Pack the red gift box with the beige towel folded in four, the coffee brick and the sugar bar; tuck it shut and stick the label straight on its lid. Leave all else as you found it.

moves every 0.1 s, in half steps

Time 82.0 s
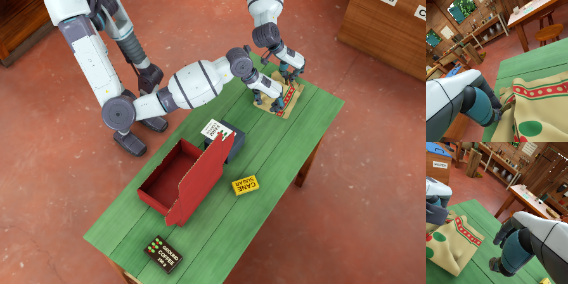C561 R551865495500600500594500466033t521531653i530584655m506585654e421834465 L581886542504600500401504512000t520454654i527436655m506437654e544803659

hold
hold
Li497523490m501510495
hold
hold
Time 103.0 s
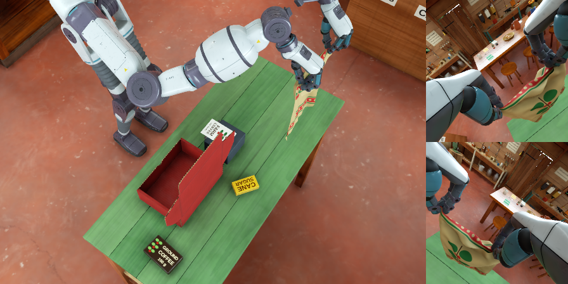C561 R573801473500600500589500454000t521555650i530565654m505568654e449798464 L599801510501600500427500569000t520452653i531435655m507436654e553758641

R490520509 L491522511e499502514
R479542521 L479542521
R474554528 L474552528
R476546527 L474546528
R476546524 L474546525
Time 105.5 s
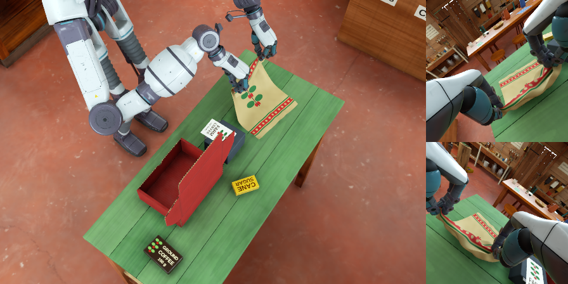C561 R521860513500600500589500454000t521555650i530565654m505568654e407842465 L547860550500600500427500569000t520452653i531435655m507436654e542780682

R460538530 L459538529e489516521
R476522518 L473524518e494508511
R490512506
hold
hold
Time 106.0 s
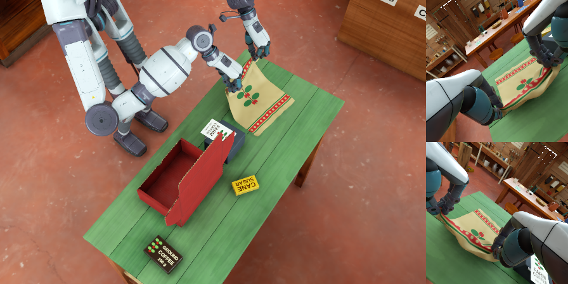C561 R516864516500600500589500454000t521555650i530565654m505568654e403845466 L543864553500600500428500569000t520452653i531435655m507436654e541782685

hold
hold
hold
R501500501 L501500501
hold
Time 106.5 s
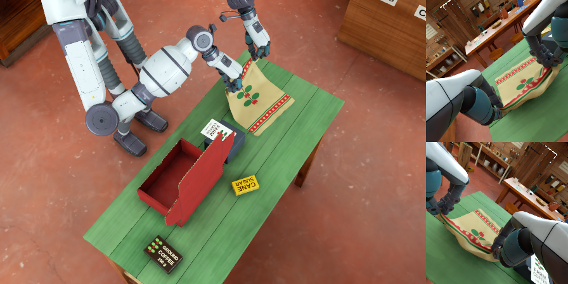C561 R516864517500600500589500454000t521555650i530565654m505568654e403845466 L543864554500600500428500569000t520452653i531435655m507436654e541782685

hold
hold
R508500482500502500500 L514500477500502500500
R518502463500504500500e498488489 L530498455500504500500
R523506453501506499500e497486487 L536498444500506500500
R524506455501508499500 L536500444500506500500
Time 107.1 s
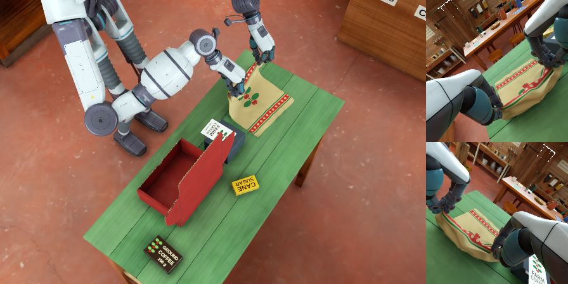C561 R520864510500600500587500451000t521555650i530565654m505568654e403843465 L548863546499600500430499571000t520452653i531435655m507436654e544783678

R522510459500508500500 L534502448499506499500
R522510462500506500500 L534504451500506500500
R524518460504504504500 L535516455504506504500e516498449
R530526458508504509500 L535524455508506509500
R535534455511506512500 L535532455511504512500
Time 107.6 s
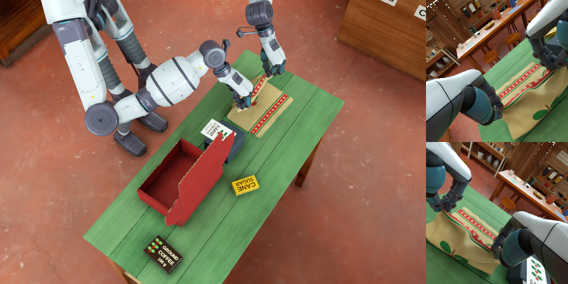C561 R526869499496600503584505447000t521555650i530565654m505568654e405842464 L557867533496600504434494575000t520452653i531435655m507436654e548783664

R537538457512506513500 L535538458512504513500
R534538460512504513500 L538540461512504513500
R534536462512504513500 L536536463512504513500
R529530466513502512500e532488503 L530530468512502513500e507502435
R526524475513500512500e534486502 L527524473512500513500
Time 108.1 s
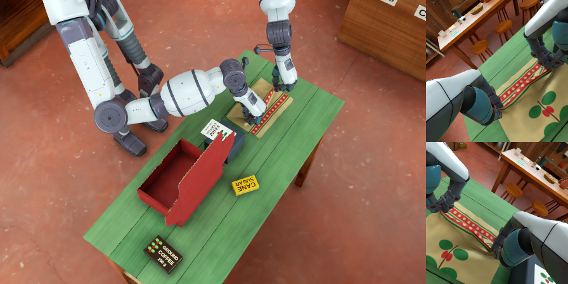C561 R535879489482597516580524445000t521555650i530565654m505568654e413840466 L566877523482597516439476575000t520452653i531435655m507436654e551785646

R524520476512500513500 L527522476512500513500
R525522478512500513500 L525522478512500513500
R527520476513500512500 L527520476513500512500
R523520477512502513500 L525520478513500512500
R515512487507502507500 L515514487
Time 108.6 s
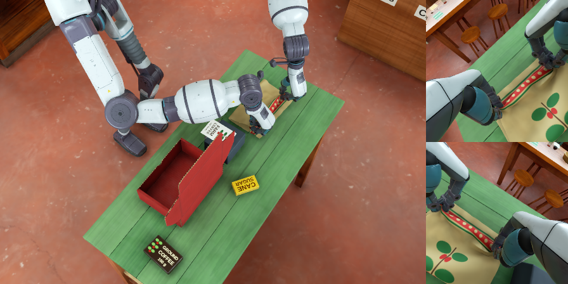C561 R541884484470591528576541449000t521555650i530565654m505568653e424837469 L572882517470591528443459571000t520452653i531435655m507436654e551788629

R504502496501500501500 L506502495501500501500
L499496501
hold
hold
hold
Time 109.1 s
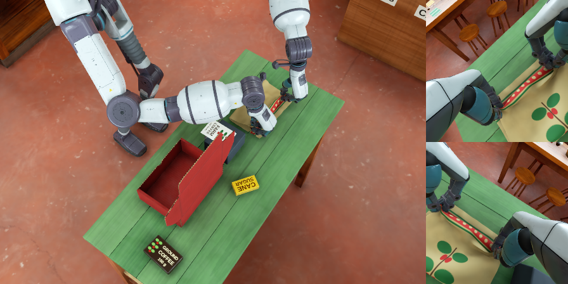C561 R541884483469591529575542449000t521555650i530565654m505568653e424837469 L572882516469591528443458571000t520452653i531435655m507436654e551789628

R502504496 L501504499
R502504496 L501502499
hold
hold
hold
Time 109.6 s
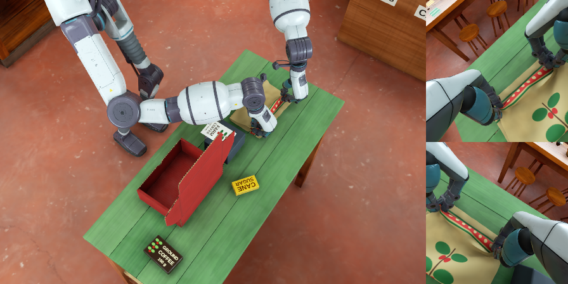C561 R541885483469591529575542449000t521555650i530565654m505568653e424837469 L573883516469591528443458571000t520452653i531435655m507436654e551789628

hold
Rt504518492i499485493m501494497 Lt505471488i498519492m500507496
Rt502497500i500503499m500508500 Lt503493496i499499498m499491499
Rt501475503i500520501m500519501 Lt502522501i500478501m499475501
Rt501466504i501533501m500525501 Lt503531501i501469500m500470501
Rt500465502i500528501m500519501 Lt501535500i501467499m500477500
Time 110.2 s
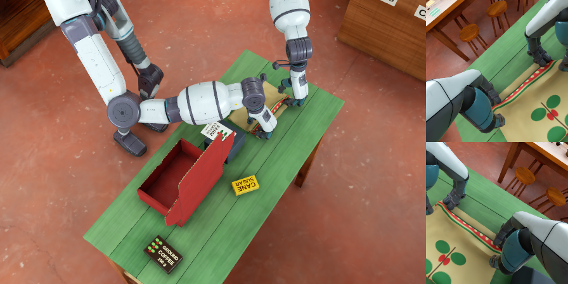C561 R541885483469591529575542449040t522529654i530590655m506589654e424837469 L573883516469591528443458571043t521474654i529411656m506410655e551789628

Ri500518500m500517500 Lt500518499i500481498m500484499
R500500500i500510500m500510500 Li500490499m500489499
Rt500497500i500508500m500507500 Li500494500m500492500
Ri500507499m500505500 Li500495500
Ri500506500 Li500495501m500495501
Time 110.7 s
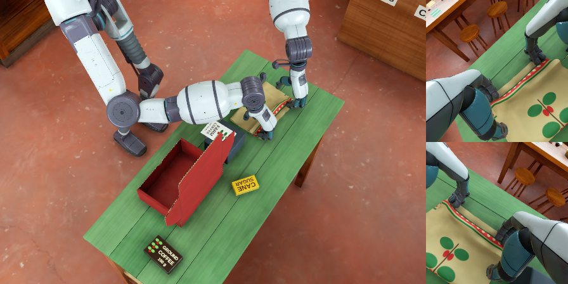C561 R541884483469591528576541449065t521515653i530601654m506600654e424836469 L573882516469591528443459571066t521486653i530399654m506399653e551789628

Ri500506500m500504501
Li501496501
Lm500496501
Rm501503501
Li500496500
R501506499 L501506499m500497502
hold
Ri501503501
R501504499 L501506499
R504502496m500503501 L503504497
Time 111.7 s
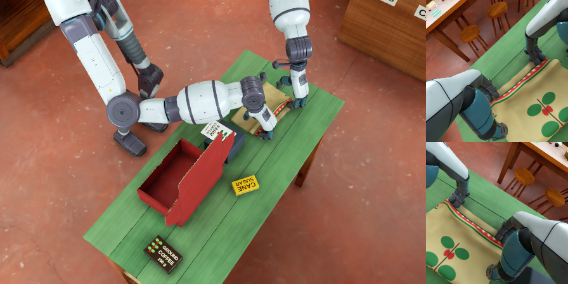C561 R541884483470591528576541449067t521515653i530602655m506602655e424836469 L573882516470591528443459571067t521486653i530398655m506399655e551788628

R510500491i500502500m499503500 L509498492i500498500
R518492484 L518492484
R521486481 L521486479i500501500
R521480481i500498500m500499500 L520482480i500502500m500501499e500486476
R514464485m500497500 L511468485i500503500m500503499
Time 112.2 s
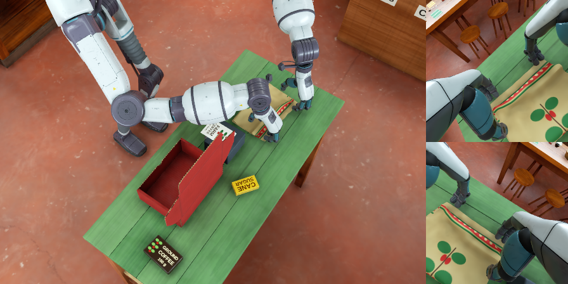C561 R546880479469591529575542450068t521515653i530603655m506604655e429833469 L577878511469591529444458571068t521486653i530397655m506396655e551787623

R508436491i500497500 L498446491500502500500
R503412495 L486442496496512498500
R496410498e510464478 L476464500489532499500
R485418498499496499500 L470488500484546500500
R466430492499490496500 L465498496483552499500e500510530
